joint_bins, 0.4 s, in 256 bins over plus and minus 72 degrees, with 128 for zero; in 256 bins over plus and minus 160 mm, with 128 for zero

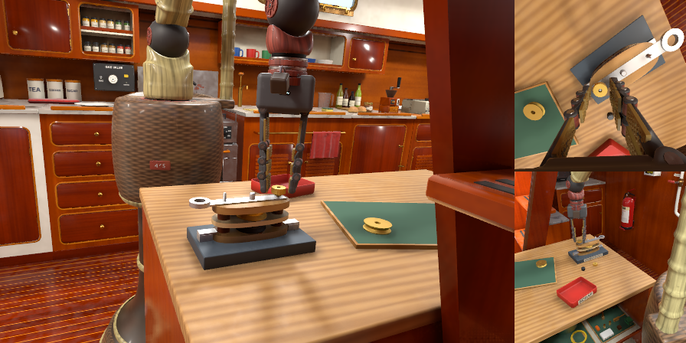R joints -25 36 26 70 0 47 -141, 657 290 118, 1 0 -100, -25 -97 0, 34. Torso joints 328. Base. Camera 1246 190 285, -96 10 -25, 9 99 6

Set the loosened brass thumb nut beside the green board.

128 128 128 128 127 128 221 65 128 128 128 128
